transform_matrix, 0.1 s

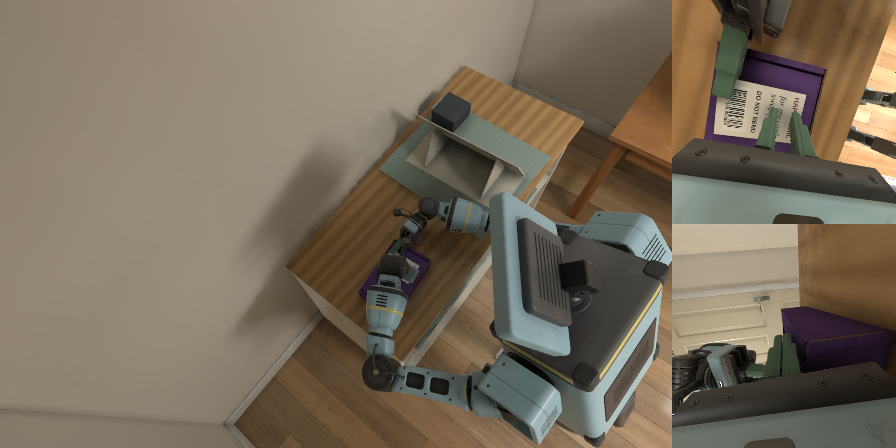R 592 65 85, 1 99 -12, 14 -12 -98, 0. L 511 82 92, 3 -34 -94, -99 -11 1, 18. Base. Camera 172 479 1562, 39 -23 -89, -73 -66 -16
right matrix: 0.990 0.144 0.006 0.592 0.012 -0.120 0.993 0.065 0.143 -0.982 -0.120 0.085; gripper: 0.000
left matrix: 0.106 -0.994 0.034 0.511 -0.932 -0.111 -0.345 0.082 0.346 0.005 -0.938 0.092; gripper: 0.018
base: 0.000 0.000 0.000

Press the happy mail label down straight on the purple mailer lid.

right matrix: 0.990 0.144 0.006 0.592 0.012 -0.120 0.993 0.065 0.144 -0.982 -0.120 0.085
left matrix: 0.108 -0.993 0.038 0.511 -0.931 -0.114 -0.346 0.081 0.348 0.002 -0.937 0.074
